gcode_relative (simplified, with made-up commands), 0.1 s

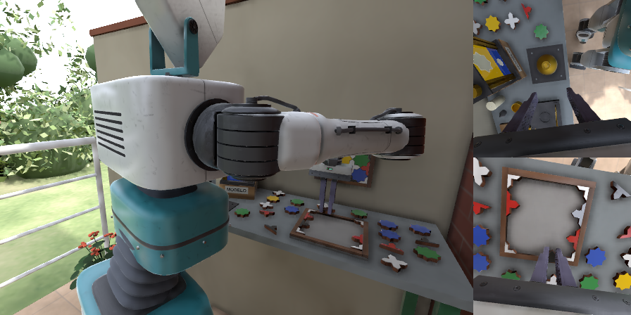R 555 -141 45, 0 0 -100, -29 96 0, 15. L 298 267 190, 0 0 -100, -95 -30 0, 70. Base. Camera -179 -454 390, 67 71 -22, 73 -69 2

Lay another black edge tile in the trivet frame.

T1 G91 G1 X0.1 Y0.5 Z-5.4 A0.0 B0.0 C-0.3 S0.4
